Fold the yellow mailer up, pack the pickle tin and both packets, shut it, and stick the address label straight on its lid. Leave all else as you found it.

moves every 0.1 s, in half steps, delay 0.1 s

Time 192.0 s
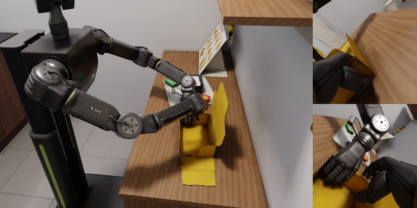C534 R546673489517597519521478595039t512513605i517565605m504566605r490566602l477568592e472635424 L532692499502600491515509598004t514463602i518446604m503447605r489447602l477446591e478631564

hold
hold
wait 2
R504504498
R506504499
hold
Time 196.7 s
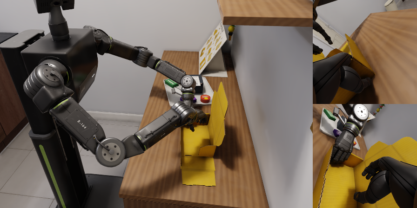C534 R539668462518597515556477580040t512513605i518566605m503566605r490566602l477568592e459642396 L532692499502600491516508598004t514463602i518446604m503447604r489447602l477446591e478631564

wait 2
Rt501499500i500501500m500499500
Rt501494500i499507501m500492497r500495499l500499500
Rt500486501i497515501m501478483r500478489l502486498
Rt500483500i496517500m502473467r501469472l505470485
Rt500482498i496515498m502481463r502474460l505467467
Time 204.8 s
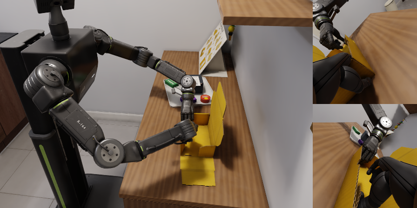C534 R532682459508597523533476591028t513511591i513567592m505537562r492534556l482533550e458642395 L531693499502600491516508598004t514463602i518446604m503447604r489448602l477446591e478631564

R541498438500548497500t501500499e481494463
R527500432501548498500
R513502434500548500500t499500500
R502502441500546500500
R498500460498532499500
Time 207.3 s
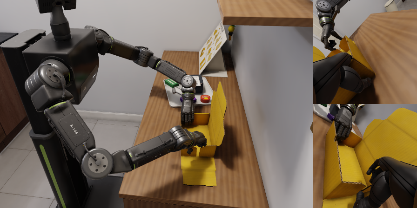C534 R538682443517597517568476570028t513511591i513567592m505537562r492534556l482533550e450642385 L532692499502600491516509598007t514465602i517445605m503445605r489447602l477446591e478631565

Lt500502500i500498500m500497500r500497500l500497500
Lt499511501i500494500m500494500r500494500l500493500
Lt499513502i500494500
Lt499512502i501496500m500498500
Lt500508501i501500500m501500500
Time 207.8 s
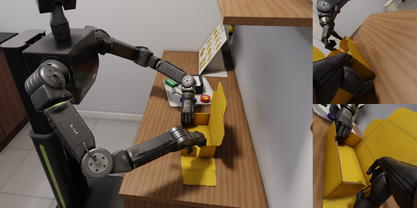C534 R538682443517597517568476570028t513511591i513567592m505537562r492534556l482533550e450642385 L532692499502600491516509598024t513475604i517438605m503439605r489440602l477438591e478631565

R496490495500502500500 L497504500i500502500
R491468483500508500500 L494514501503500500500
R488456460500514500500 L494514501506500499500
R487464429499518502500 L494498501t500502500
R489484403499522502500 L497472500t500502501
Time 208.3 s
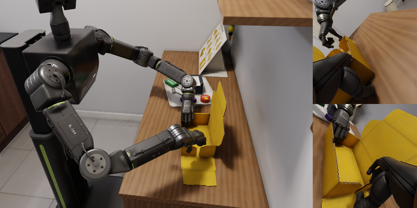C534 R536677439518597516571476566028t513511591i513567592m505537562r492534556l482533550e447640380 L532692499502600492516507599028t512480604i517439605m504440605r489439602l477438591e478631565

R490502386499522502500 L503438500
R491510381499524502500 L507406498
R489518380499524502500 L509388492500496500500
R490530391499524502500 L516394472501490498500
R492550413498522503500 L531428440504476498500e534468473
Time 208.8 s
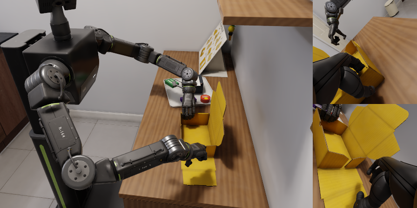C534 R535678415519597513581478554028t513511591i513567592m505537562r492534556l482533550e438637371 L533677499503600493515506599030t512482605i517439605m504440605r489439602l477438591e480624568

R495560438499520502500 L542470413505464496500
R496562459497516500500 L543504405505456496500
R496550476497512500500 L538532415505454496500
R497528490 L522566442505454496500
R497512498 L512590469505458496500
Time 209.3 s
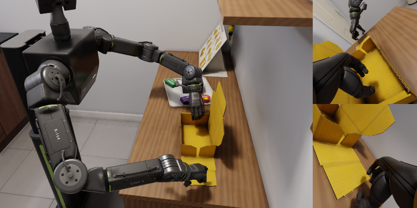C534 R534690404519598509588479543028t513511591i513567592m505537562r492534556l482533550e434640371 L541674482505600499488502599030t512482605i517439605m504440605r489439602l477438591e486623557

L501600488504468495500
L498594499504480495500
L496578502502490497500
L496558502
hold
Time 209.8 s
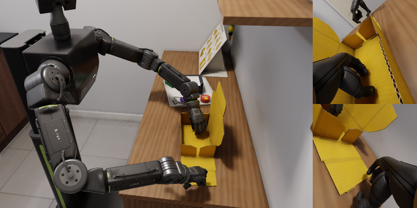C534 R534691404519598509588479543028t513511591i513567592m505537562r492534556l482533550e434640371 L542692479507600502470500595031t513483605i517440605m504440605r489439602l477438591e484630553

Li501499501
Lt501498500
Lt502497500
hold
Li501497501
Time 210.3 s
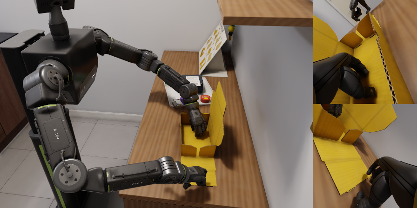C534 R533691404519598509588479543028t513511591i513567592m505537562r492534556l482533550e435640371 L542692479507600503469500595031t512484605i517441605m504440605r489439602l477438591e484630552

Lt502495499
R500498503 Li502496501
hold
Lt501494500i501499501
Lt501489499i500503500m500502500
L495526504502500501500t501482496i500507499m500504499
Lt502479496i500508499m500504499
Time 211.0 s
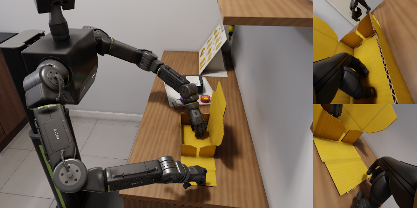C534 R533690404519598509588479543028t513511591i513567592m505537562r492534556l482533550e435640371 L542692479507600502469500595030t512484604i517441605m504441605r489439602l477438591e484631552

Lt502482496i500507499
Lt500509502i500496502m500496501
L493528512i501493502
L500500503500500500500i501492503
Lt499512503i501492503
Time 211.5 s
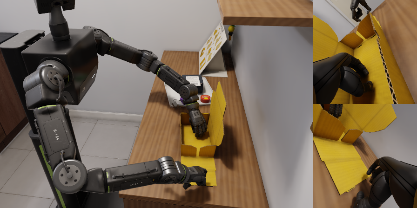C534 R533690404519598509588479543028t513511591i513567592m505537562r492534556l482533550e435640371 L543692479508600501469501595020t513474603i517443604m504440605r489439602l477438591e484631552

Lt499513502i501492502
Lt499510501
Lt499509501i500494501
hold
L495510504
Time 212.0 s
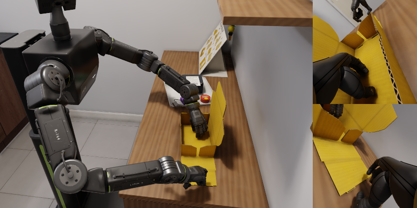C534 R534690404519598509588479543028t513511591i513567592m505537562r492534556l482533550e435640371 L543692478508600501469502595035t512486605i518438606m504439605r489439602l477438591e484631552

L496516505t500502500
L498522503t500501500
L498526503t500500499i501498500
L498530503t500499500
L496532505t500498500i501498500
L496532505t500496501
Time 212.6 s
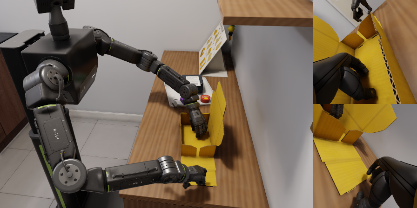C534 R533690404519598509588479543028t513511591i513567592m505537562r492534556l482533550e435640371 L543692478508600501469502595036t512487604i518438606m504439605r489439602l477438591e484631551

Lt500495501
Lt501494500
Lt501494500i500499500
Lt501493500
Lt501492500
Lt501492500i501501500
Lt501491500
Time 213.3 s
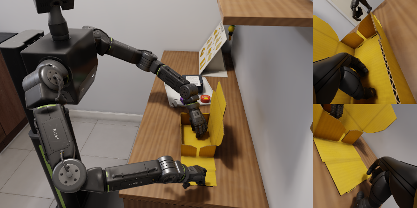C534 R533690404519598509588479543028t513511591i513567592m505537562r492534556l482533550e435640371 L543692478508600502468501595035t512486605i518437605m504439605r489439602l477438591e485631551

R506508502 L498534503t502490499
R510522503500498500500 Li500502500
R512530504 Lt502489499
R511530506 Lt502488499i500503500
R508522509
R506514515 Lt502487499i500504501
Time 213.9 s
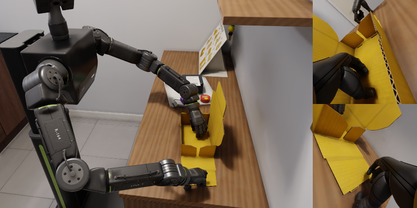C534 R534695405519598509587479544028t513511591i513567592m505537562r492534556l482533550e436642374 L543692478508600502469500595035t512486605i518437605m504439605r489439602l477438591e485631551

R505506516 Lt502486499
R503504515 Lt502485498i500505500
R504502511 Lt502484498
R504500508
R504494505t503500500 Lt503483497i501505500
